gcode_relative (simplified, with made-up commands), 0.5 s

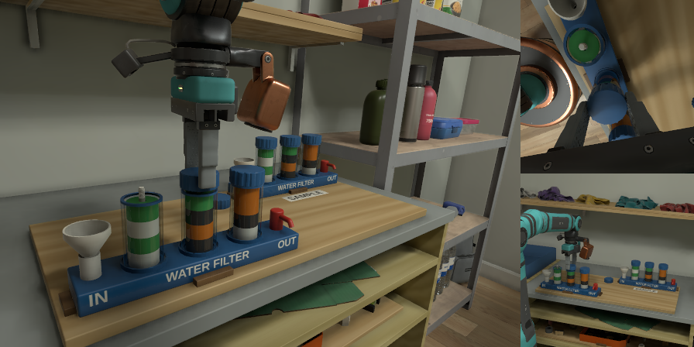R 511 -58 152, 0 0 -100, 96 -26 0, 49. Camera 144 185 267, 70 -67 -25, -68 -73 5

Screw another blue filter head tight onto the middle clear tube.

G91 G1 X-0.4 Y0.3 Z-0.4 A0.2 B-0.1 C-52.9 S41.0
